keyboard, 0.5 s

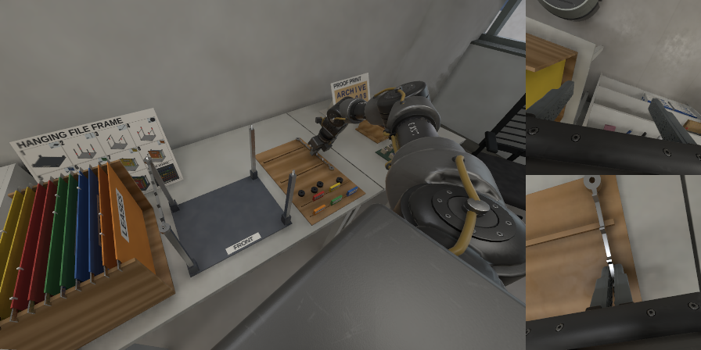R 241 629 734, -17 94 29, 86 0 50, 5. L -569 340 -70, 0 100 0, -79 0 -62, 110. Base. Head -38 47. Camera 642, 0 73 68, 100 0 0

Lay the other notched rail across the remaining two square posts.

R> a18 r89 s22 x5
